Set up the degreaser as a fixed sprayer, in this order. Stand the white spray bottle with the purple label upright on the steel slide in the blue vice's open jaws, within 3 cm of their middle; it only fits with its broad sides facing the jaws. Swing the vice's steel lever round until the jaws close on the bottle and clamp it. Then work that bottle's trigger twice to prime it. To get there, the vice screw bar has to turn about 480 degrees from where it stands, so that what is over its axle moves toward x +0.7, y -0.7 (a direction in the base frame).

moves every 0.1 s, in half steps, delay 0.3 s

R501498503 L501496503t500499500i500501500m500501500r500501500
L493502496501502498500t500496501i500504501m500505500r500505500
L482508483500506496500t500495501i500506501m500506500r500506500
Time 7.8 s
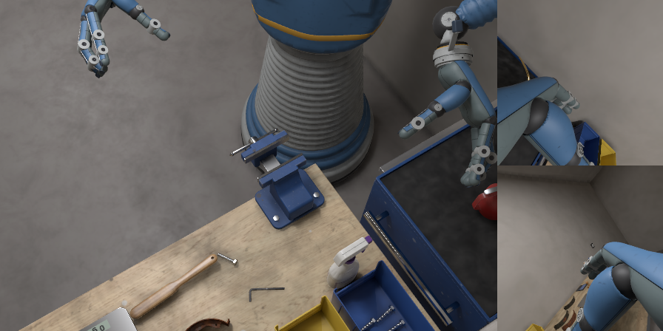C563 R412796487558529424428474435154t526483696i537667699m507668700r478668694e428693554 L593799408442528424419473552153t526517696i537333699m507332700r478331694e690728517

R498496504 L467518469500510491500t500491501i500508501m500505500r500505500
L455526456502514488500t500492501m500505500r500505500
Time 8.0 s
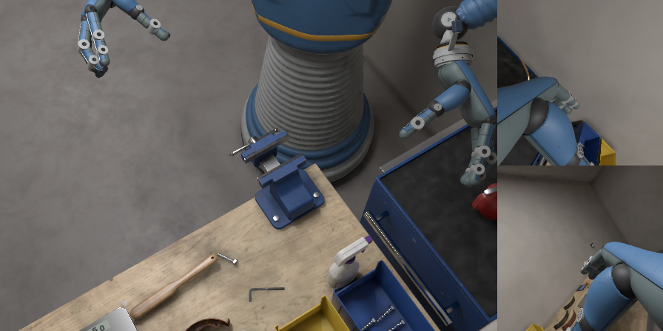C563 R412796487558529424428474435154t526483696i537667699m507668700r478668694e428693554 L593800408442528424419473552153t527516697i537334699m507333700r478332694e690728517

L449532448502516483500t500494500i500504500m500505500r500505500
L445532446502520483500t500496500i500504500m500505500r500505500
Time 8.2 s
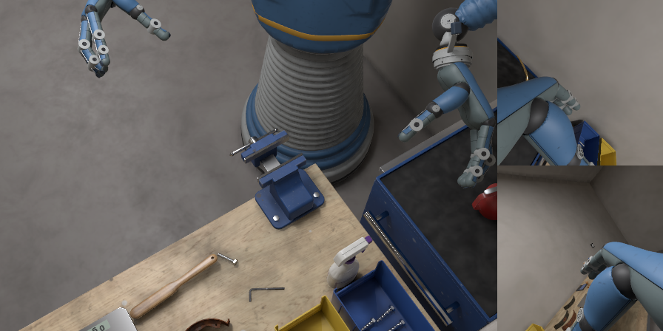C563 R412796487558530424428474435154t526483696i537667699m507668700r478668694e428693554 L591801406441529425420475554145t527510698i537341700m507338699r478337694e688727515

L443532445503520481500t500496500i500504500m500505500r500505500
L444532448503520481500t500496500i500504500m500505500r500505500
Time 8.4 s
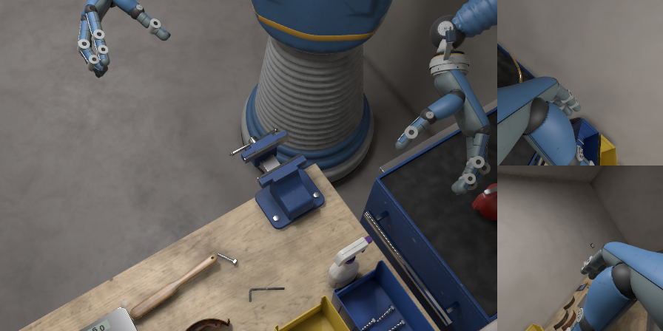C563 R412796487558530424428474435154t526483696i537667699m507668700r478668694e428692554 L588803403439531427421477556138t527506698i537343700m507341699r478340694e686726513

L445532446503520481500t500495500i500503500m500505500r500505500
L443532445504522480500t500496500i500503500m500505500r500505500
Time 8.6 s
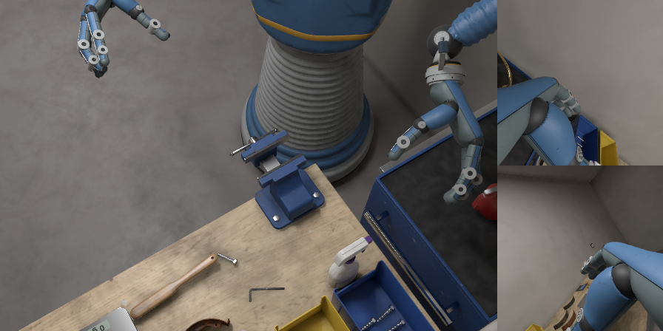C563 R412796487558530424428474435154t526483696i537667699m507668700r478668694e428692554 L583806398437535431423480560132t527504698i537346700m507344699r478343694e681725509

R501498503 L443532445504522480500t499495500i500503500m500505500r500505500
L443530445502524479500i500503500m500505500r500505500
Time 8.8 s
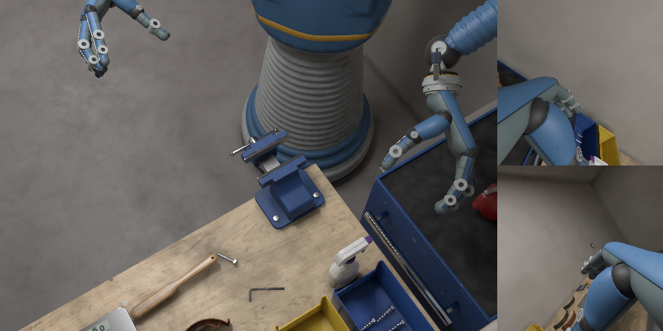C563 R412796487558530424428474435154t526483696i537667699m507668700r478668694e428692555 L577810393435539436426484566125t527500698i537349700m507348699r478347694e674724504

L443532445503524477500t500496500i500503500m500505500r500505500
L444530443503524477500t500496500i500504500m500505500r500505500
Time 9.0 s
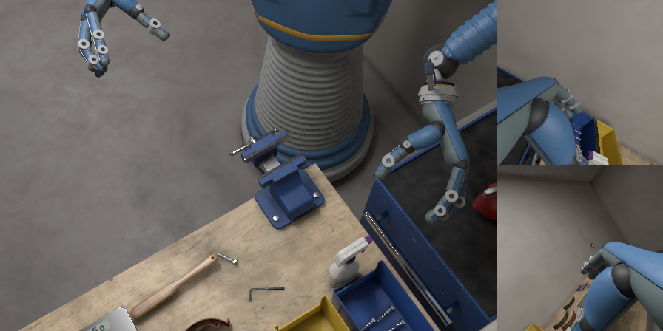C563 R412796487558530424428474435154t526483696i537667699m507668700r478668694e428692555 L573813388433544440430487570120t527497698i537351700m507351699r478351693e669723501

L444530443502524474500t500496500m500505500r500505500
L446528444502526474500t500496500i500504500m500505500r500505500
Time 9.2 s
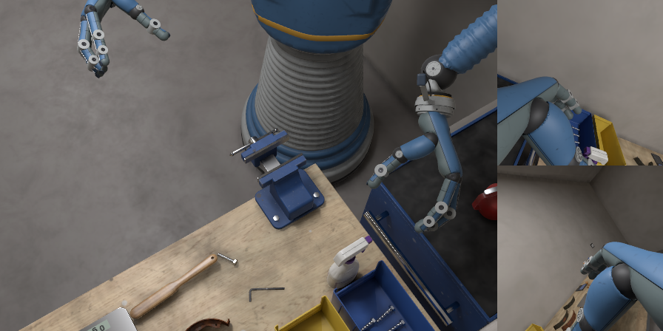C563 R412796487558530424428474435154t526483696i537667699m507668700r478668694e428692555 L569816385432547444433490574116t526495698i537353700m507354699r478353693e667723499

L451524451501524476500t500496500i500504500m500505500r500505500
L463518462501520480500t500496500i500504500m500504500r500504500
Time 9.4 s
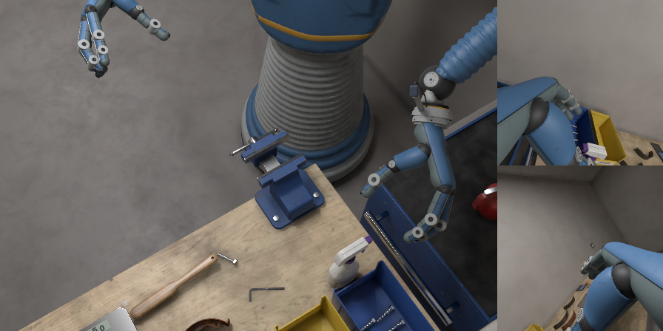C563 R412796487558530424428474435154t526483696i537667699m507668700r478668694e428692555 L564819381431552450438493578111t526493698i537355700m507357699r478356693e661722496

L476510476500512487500t500497500i500504500
Li500504500
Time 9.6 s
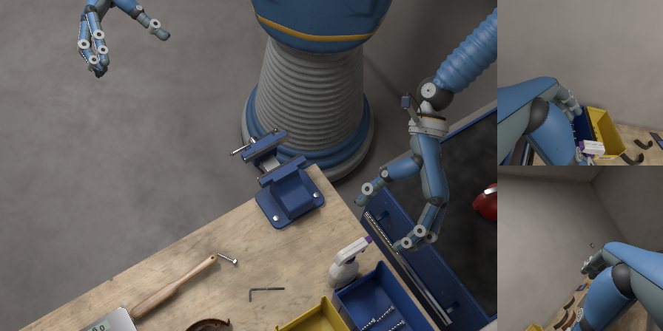C563 R412796487558530424428474435154t526483696i537667699m507668700r478668694e428692555 L560822376431557456444497583106t526491698i537357700m507360699r478360693e655721493

Lt500499500i501500500
Lt500494500i500502500m500503500
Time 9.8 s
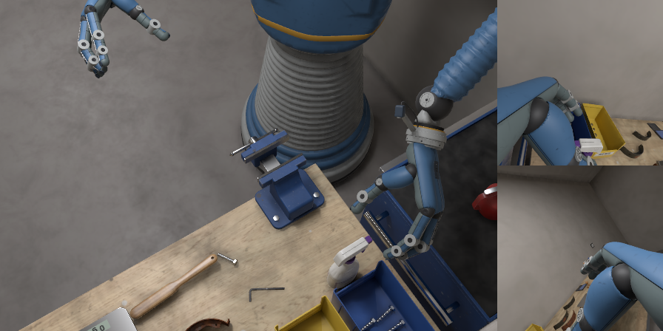C563 R412796487558530424428474435154t526483696i537667699m507668700r478668694e428692555 L556824373431561461449499586101t526488698i537360700m507363699r478362693e650721491

Lt500498500i500501500m500501500
Lt500495500i500504500m500502500
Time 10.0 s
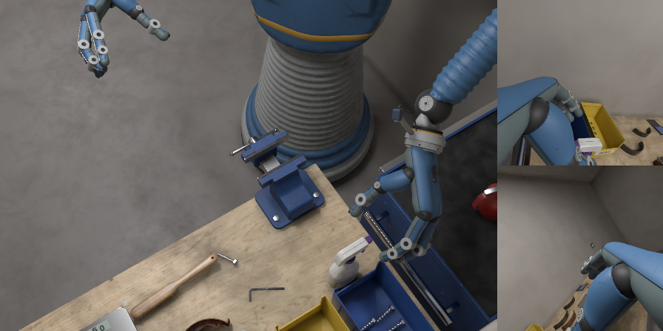C563 R412796487558529424428474435154t526483696i537667699m507668700r478668694e428692555 L556825372432562462451500587098t526487698i537362700m507363699r478363693e647720490

Lt500503500i500501500m500499500
hold
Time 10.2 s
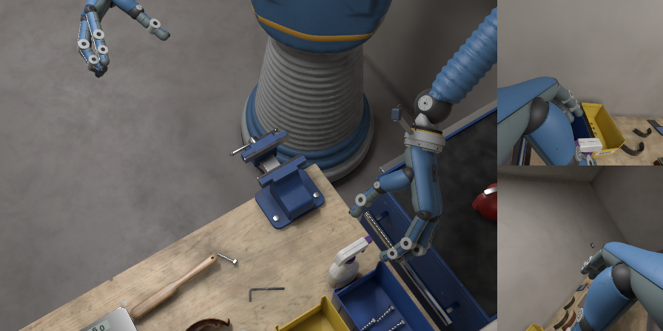C563 R412796487558529424428474435154t526483696i537667699m507668700r478668694e428692555 L556825372432562461450500587095t526484698i537363700m507365700r478363693e647720490

hold
L503494504
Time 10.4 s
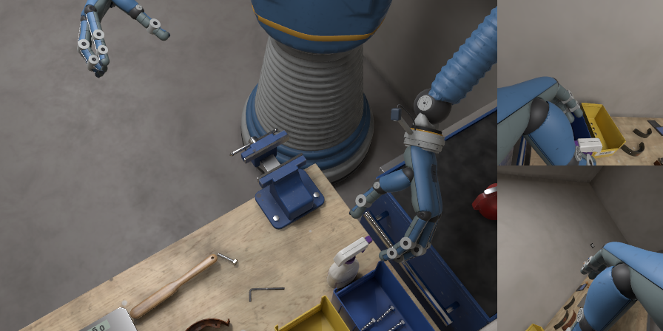C563 R412796487558529424428474435154t526483696i537667699m507668700r478668694e428692555 L556825372432562461450500587092t526483698i537365700m507365700r478363693e647720490

hold
hold
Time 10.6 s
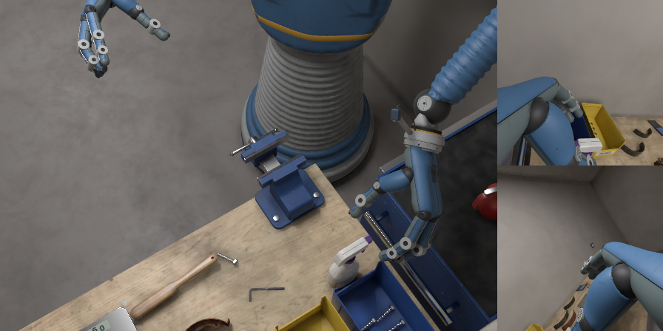C563 R412796487558529424428474435154t526483696i537667699m507668700r478668694e428692555 L556825372432562461450500587096t526486698i537364700m507364699r478363693e647720490

hold
L499500502t500499500m500501500r500501500
L491510495t500495500i500504500m500505500r500505500
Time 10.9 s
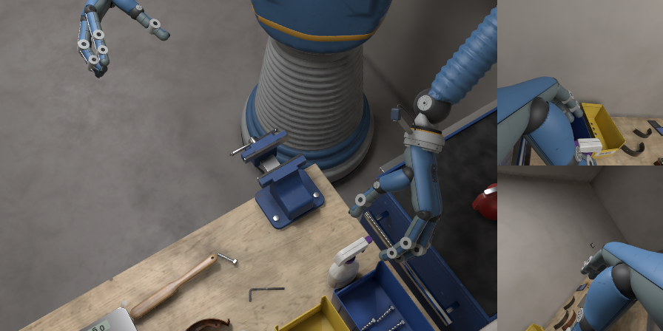C563 R412796487558529424428474435154t526483696i537667699m507668700r478668694e428692555 L556824372432562461450500587096t526487698i537364700m507364699r478363693e647720490

L481522490
L471532482t500495500i500504500m500505500r500505500
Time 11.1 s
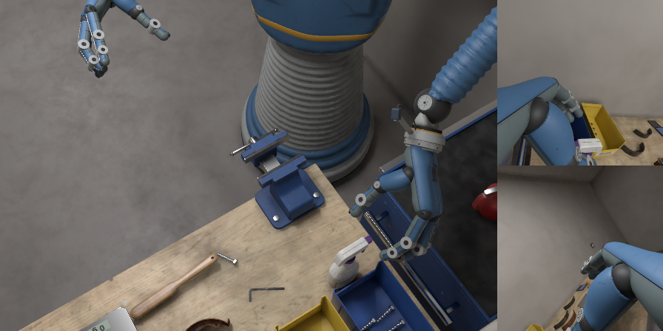C563 R412796487558529424428474435154t526483696i537667699m507668700r478668694e428692555 L556824372432562461450500587096t526487698i537364700m507364699r478363693e647720490

L464536479t500496500i500505500m500505500r500505500
L465534481t500496500m500505500r500505500
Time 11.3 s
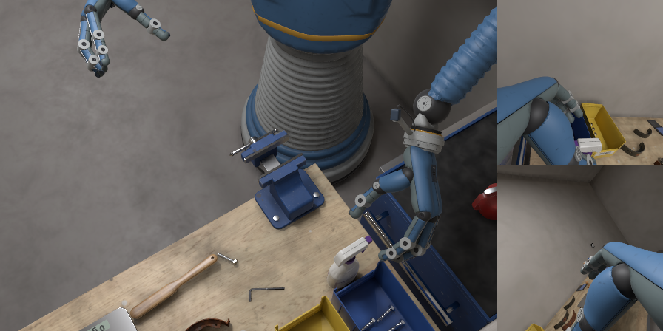C563 R412796487558529424428474435154t526483696i537667699m507668700r478668694e428692555 L555825372432562461450500587091t526484698i537367700m508367700r478366693e647720490

L468530483t500496500i500505500m500505500r500505500
L471526487t500496500i500505500m499505500r500505500
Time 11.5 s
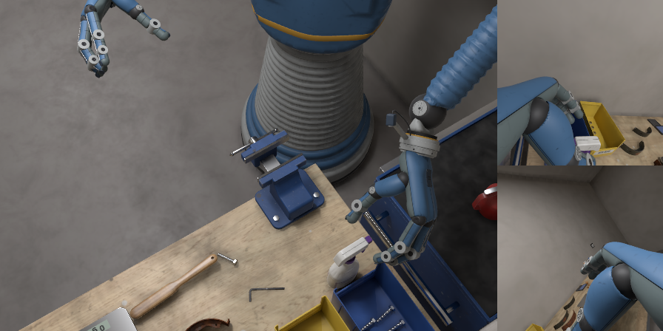C563 R412796487558530424428474435154t526483696i537667699m507668700r478668694e428692555 L552829370432563462451500587084t526481698i537370700m508371700r478369693e643724487

L474524486t500496500i500505500m499505500r500505500
L473524488t500496500i500506500m500505500r500505500
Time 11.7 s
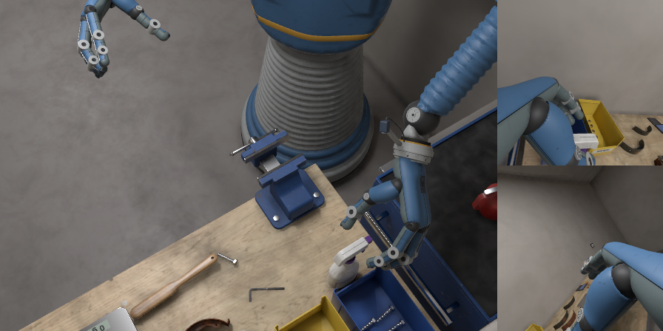C563 R412796487558530424428474435154t526483696i537667699m507668700r478668694e428692555 L549832368432563462451500587079t527478698i537373700m508374700r478373693e640726484

L475520487t500496500
L483514493t500496500
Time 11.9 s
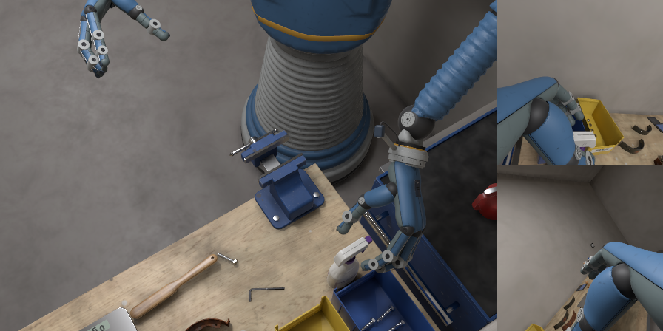C563 R412796487558529424428474435154t526483696i537667699m507668700r478668694e428692555 L546834367432563462451500587073t527476698i537376700m507377700r478376694e638728483

Lt500499500i500502500
Lt500495499i500504499m500502499
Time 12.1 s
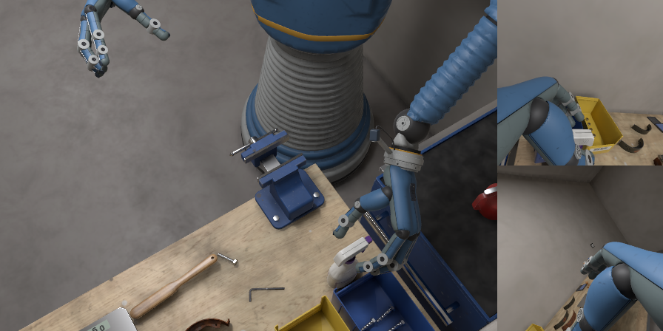C563 R412796487558529424428474435154t526483696i537667699m507668700r478668694e428692555 L544836365432563462451500587067t527473698i537380700m507380700r479379694e635730481

Lt500495500i500504500m500504500r499505500
Li500505500m500504500
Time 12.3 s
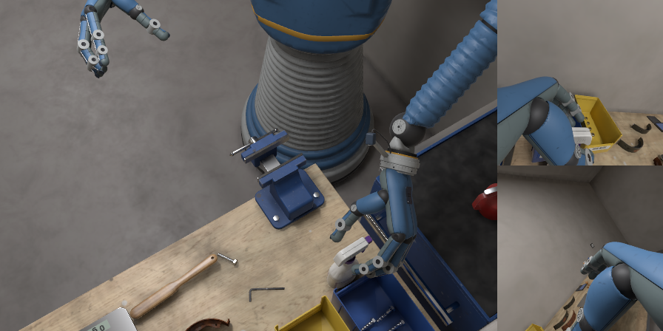C563 R412796487558529424428474435154t526483696i537667699m507668700r478668694e428692555 L543837365432563461450500587065t527472698i537381700m507381700r479379694e634731481

Lt500497500i500504500m500504500r500505500
L502498501t499496500i500505500m500505500r500505500
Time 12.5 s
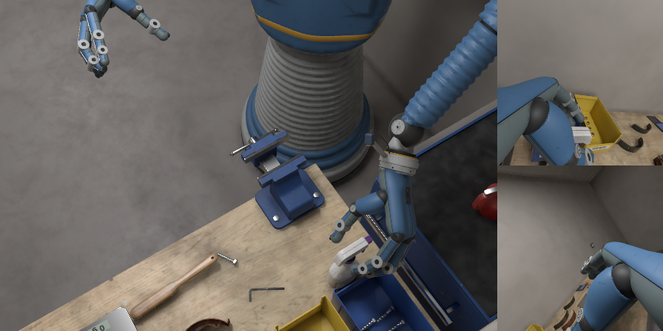C563 R412796487558529424428474435154t526483696i537667699m507668700r478668694e428692555 L543837365432562461450500587061t527469698i537383699m507382699r478379694e634731481

Li500505500r500505500
Lt500496500i500505500m500504500r500505500
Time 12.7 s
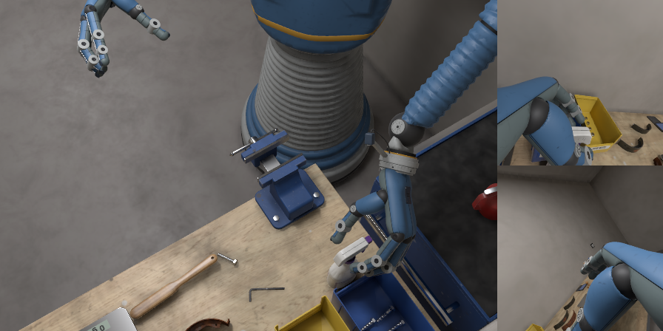C563 R412796487558529424428474435154t526483696i537667699m507668700r478668694e428692555 L543837365432562461450500587055t527467698i537386700m507385699r478384694e634731481

Lt500496500i500505500m500504500r500505500
Lt500496500i500505500m500504500r500505500
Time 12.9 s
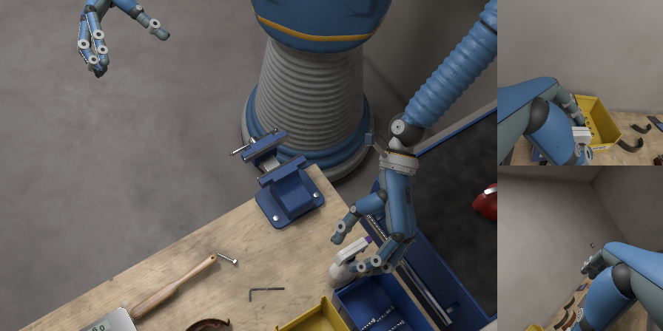C563 R412796487558529424428474435154t526483696i537667699m507668700r478668694e428692555 L543837365432562461450500587050t526465698i537389700m507388699r478387694e634731481

Lt500496500i500505500m500504500r500505500
Lt500496500i500505500m500504500r500505500
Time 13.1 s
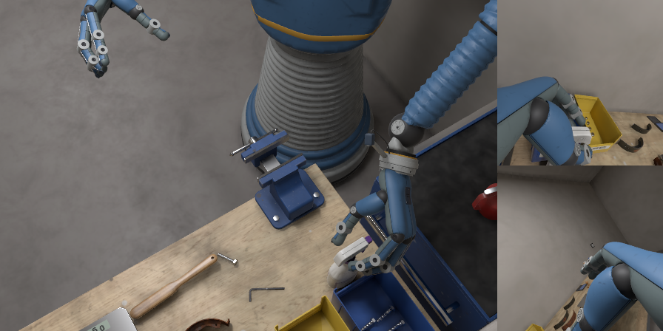C563 R412796487558529424428474435154t526483696i537667699m507668700r478668694e428692555 L543837365432562461450500587044t526462698i537393700m507391699r478391694e634731480

Lt500496500i500505500m500504500r500505500
Lt500495500i500505500m500504500r500505500
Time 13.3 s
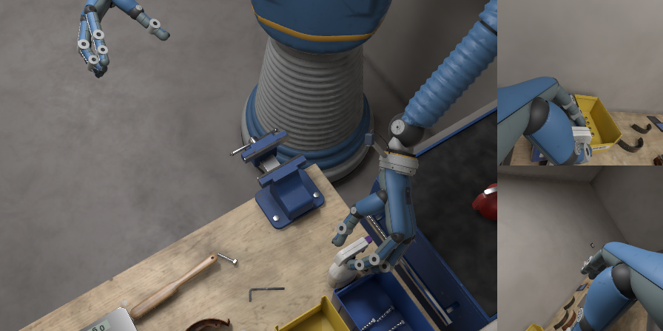C563 R412796487558529424428474435154t526483696i537667699m507668700r478668694e428692555 L543837365432562461450500587038t526459698i537396700m507393699r478394694e634731480

Lt500495500i500505500m500504500r500505500
Lt500495500i500502500m500504500r500505500
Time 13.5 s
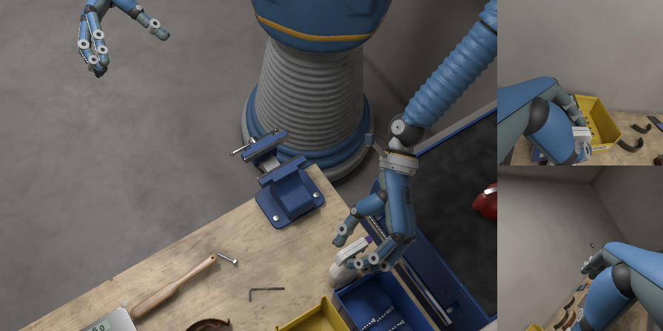C563 R412796487558529424428474435154t526483696i537667699m507668700r478668694e428692555 L543837365432562461450500587034t527458698i537399700m507395699r478397694e634731480

Lt500495500i500499500m500504500r500505500
Lt500495500i500499500m500504500r500505500
